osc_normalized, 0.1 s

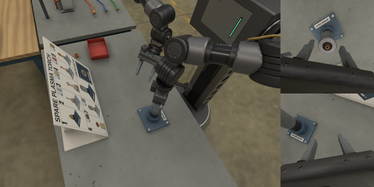R 528 -8 976, 53 29 -80, 48 -88 0, 58. L 555 160 1006, 0 0 -100, 76 65 0, 69. Camera 849 409 1629, -33 -43 -84, -86 50 8

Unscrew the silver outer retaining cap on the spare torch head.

[0.000, 0.000, 0.000, 0.000, 0.000, 0.000, -0.05, 0.001, -0.003, -0.059, 0.000, 0.000, 0.000, -0.18]
